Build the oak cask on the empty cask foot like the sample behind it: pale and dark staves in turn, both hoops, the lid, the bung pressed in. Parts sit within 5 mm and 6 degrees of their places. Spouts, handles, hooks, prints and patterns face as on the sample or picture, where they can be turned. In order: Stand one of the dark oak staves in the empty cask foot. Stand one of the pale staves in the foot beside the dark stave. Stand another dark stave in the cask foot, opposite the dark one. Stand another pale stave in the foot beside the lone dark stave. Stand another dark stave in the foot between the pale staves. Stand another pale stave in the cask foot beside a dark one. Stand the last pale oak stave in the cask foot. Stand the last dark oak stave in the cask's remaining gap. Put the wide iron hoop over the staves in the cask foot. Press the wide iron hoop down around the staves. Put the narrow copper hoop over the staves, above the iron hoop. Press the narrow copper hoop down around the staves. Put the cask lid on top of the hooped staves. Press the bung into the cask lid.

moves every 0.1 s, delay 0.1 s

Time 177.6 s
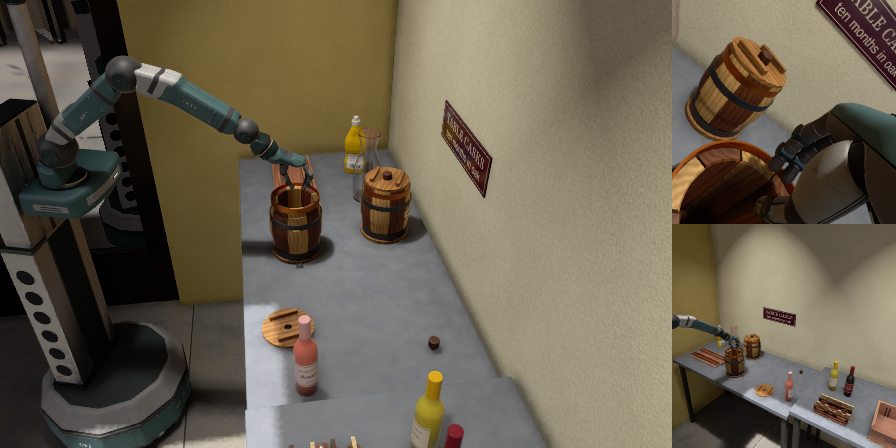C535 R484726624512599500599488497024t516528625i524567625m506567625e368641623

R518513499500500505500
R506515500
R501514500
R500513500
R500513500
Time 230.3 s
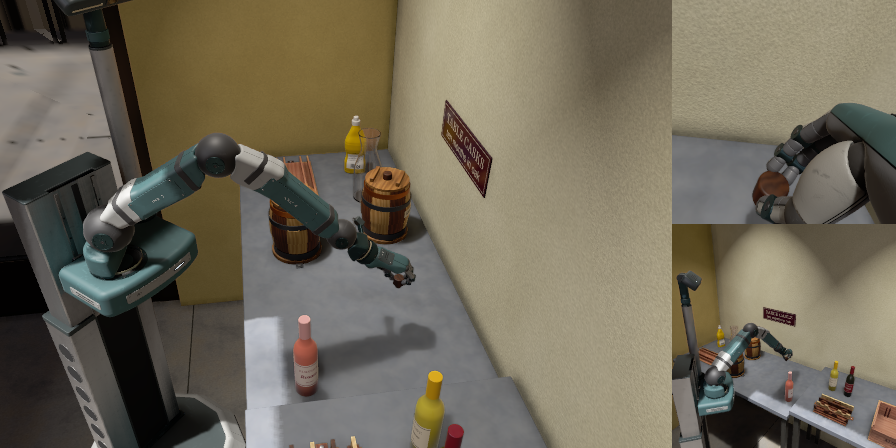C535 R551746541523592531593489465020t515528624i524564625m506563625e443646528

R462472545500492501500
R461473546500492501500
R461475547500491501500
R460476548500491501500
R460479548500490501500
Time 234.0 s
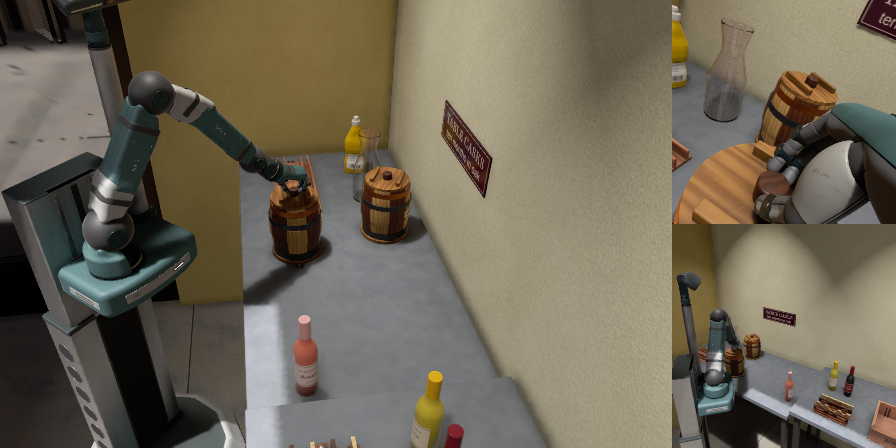C535 R478730623499592539595490528020t517528624i524564625m506563625e406622552

hold
hold
R500505501
R500501501
R500498501
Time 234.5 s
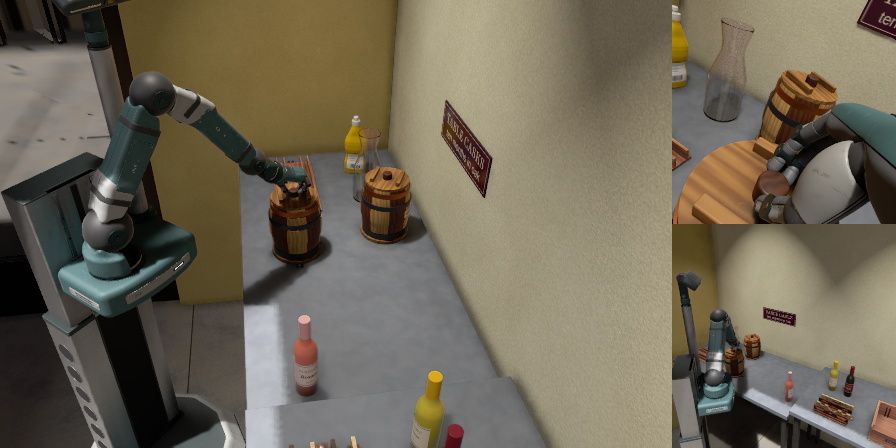C535 R478731623499592539595489528021t517528624i524564625m506563625e406623553

R500496500
R500496500
hold
hold
hold
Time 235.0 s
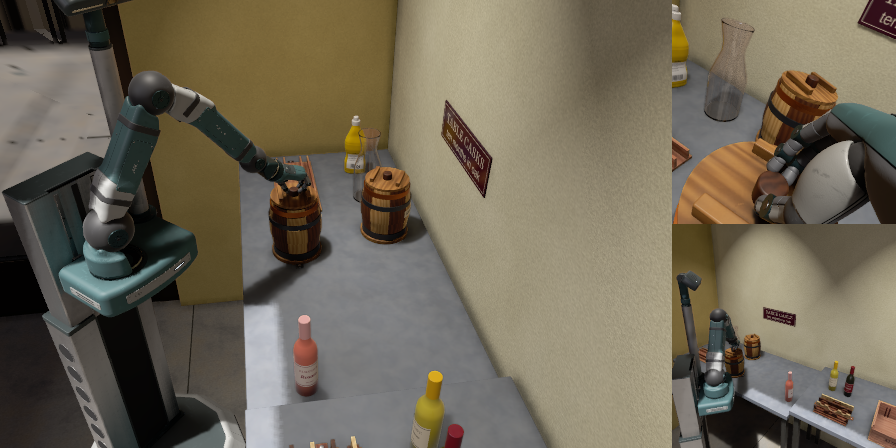C535 R478730623498592538595490528020t517528624i524564625m506563625e406622552

R500501500
R501503500t501524492i498488496m499488495
R501503500t500508498i499496499m500496498
Rt500499500i500501500m500501500
Rt501497500i500503500m500503500
Rt500496500i500505500m500505500
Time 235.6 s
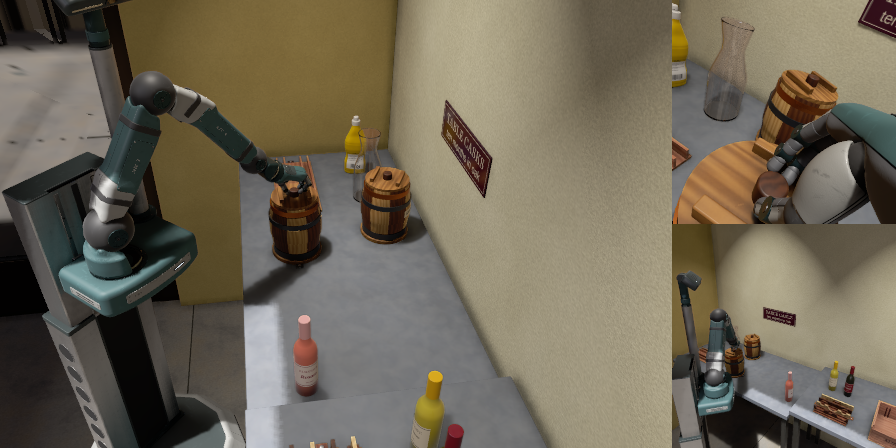C535 R478731623498592538595490528024t516525624i525565625m506564625e406623553

Rt499495500i500507500m500508500
Rt499497500i499505500
Rt499499500i499502500m500504500
hold
hold
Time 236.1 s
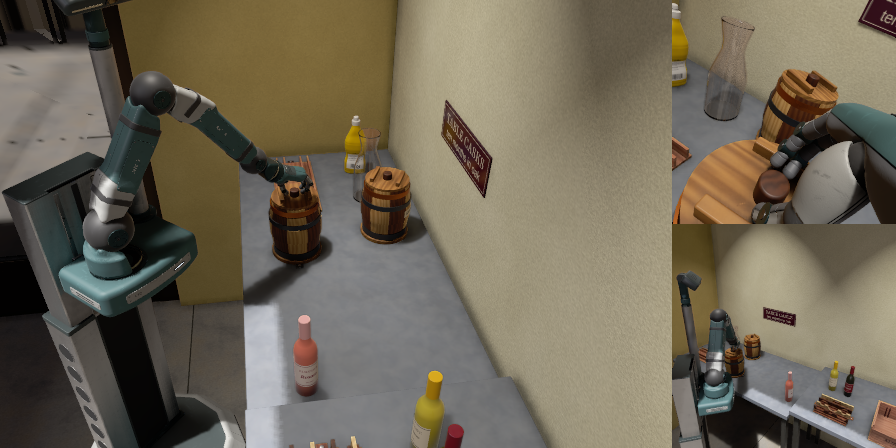C535 R478731623498592538596490528035t516521624i524572625m506571625e406623553

Rm500501501
hold
R500498500
R500492500
R499485500
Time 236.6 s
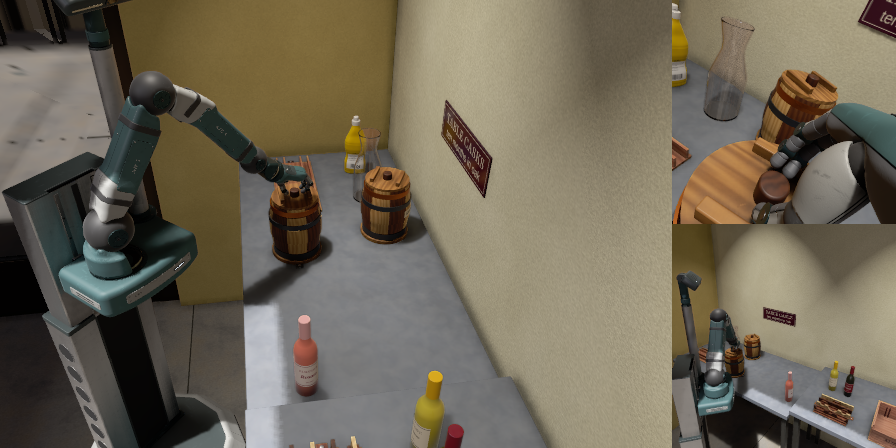C535 R478730623498592538596490528035t516521624i524571625m506572626e406622553

R497476499m500499499
R495469498
R492467497500499500500
R488470497
R487477497500499500500
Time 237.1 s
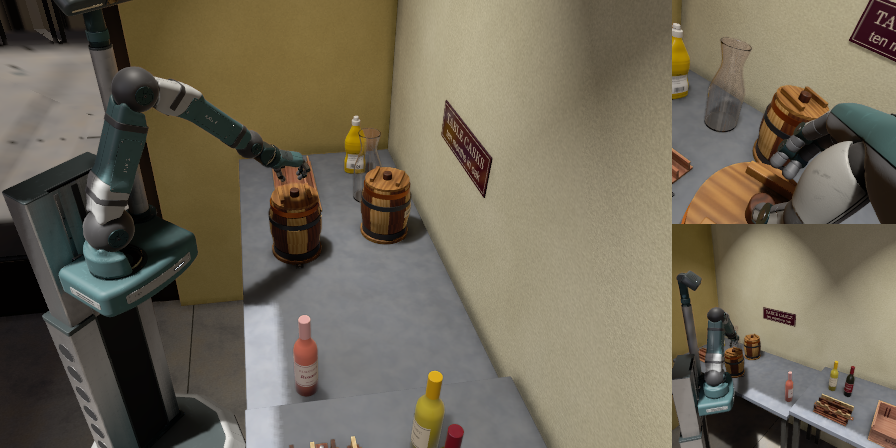C535 R476716623498592538595490529035t516521624i524571625m506571625e399618547

R490484497500499500500
R494492499
hold
hold
hold
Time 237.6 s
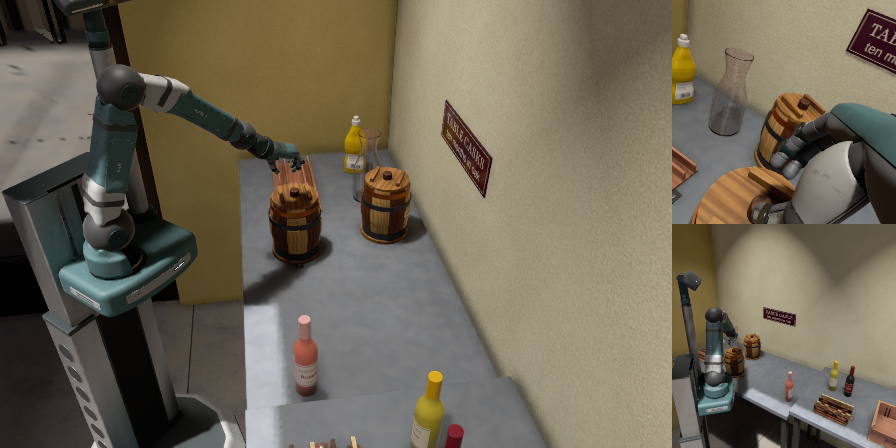C535 R472711622498592538595490530035t516521624i524571625m506571625e393615542

hold
hold
hold
hold
hold
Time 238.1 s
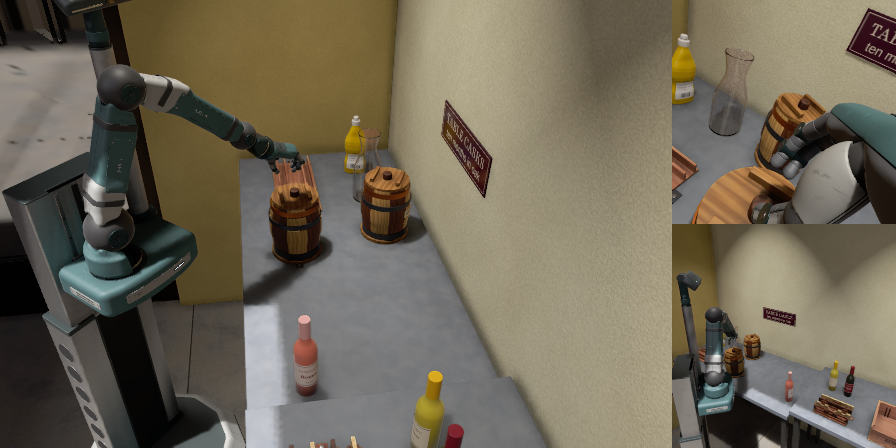C535 R472711622497592538595490530035t516521624i524571625m506571625e393615542

hold
hold
hold
hold
hold
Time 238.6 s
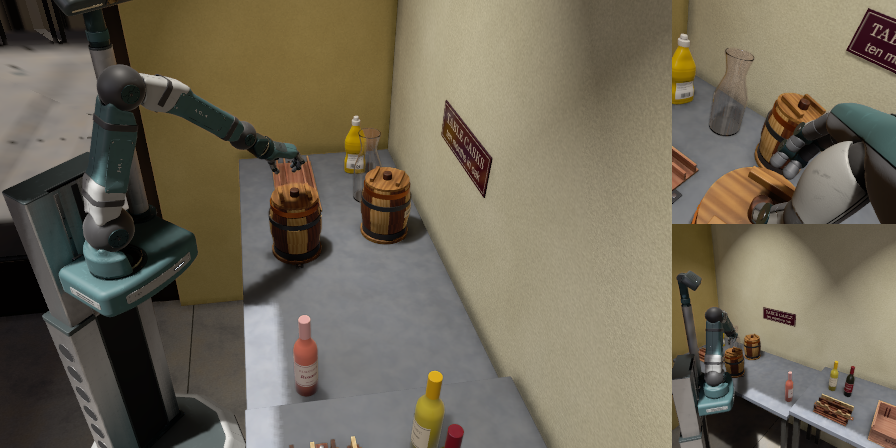C535 R472711622497592538595490530035t516521624i524571625m506571625e393615542

done
